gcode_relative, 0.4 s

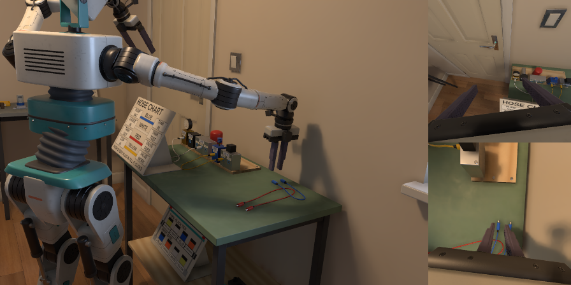R 441 -635 69, 8 9 -99, 76 -65 0, 27. L 574 75 472, 58 -18 -80, -30 -95 0, 128. Base. Camera -953 -974 551, 88 38 -27, 41 -91 5

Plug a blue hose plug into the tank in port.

T1 G91 G1 X-6.4 Y-7.5 Z-26.5 A0.5 B-0.5 C1.5 S26.5
